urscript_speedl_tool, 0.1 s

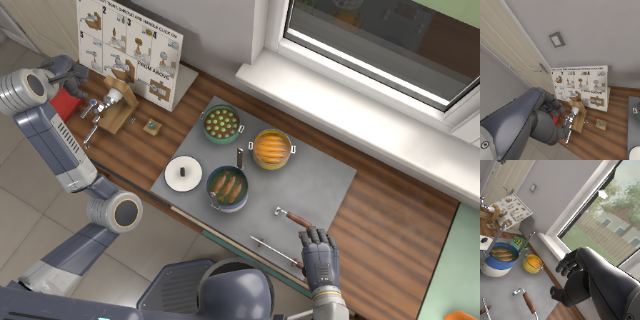R 162 865 90, -2 89 46, -5 -46 89, 29, tips 15 25 124, 21 69 125, 4 69 125, -12 70 122, -27 71 109. L -372 746 448, 14 99 8, 28 4 -96, 23, tips 15 -27 125, 21 -66 125, 4 -66 125, -12 -67 122, -28 -68 109. Base. Camera 1175, 1 94 33, 100 -1 0

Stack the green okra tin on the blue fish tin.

speedl(in_tool([0.000, 0.000, 0.000, 0.00, 0.00, 0.00]), a=5) # right
rq_move(176) # right
set_thumb([0.000, 0.000, 0.000]) # right
set_index([0.000, 0.000, 0.000]) # right
set_middle([0.000, 0.000, 0.000]) # right
set_ring([0.000, 0.000, 0.000]) # right
set_little([0.000, 0.000, 0.000]) # right
speedl(in_tool([0.044, -0.036, -0.001, 0.19, -0.04, 0.30]), a=5) # left
rq_move(193) # left
set_thumb([0.000, 0.000, 0.000]) # left
set_index([0.000, 0.000, 0.000]) # left
set_middle([0.000, 0.000, 0.000]) # left
set_ring([0.000, 0.000, 0.000]) # left
set_little([0.000, 0.000, 0.000]) # left
set_base([0.000, 0.000, 0.00])
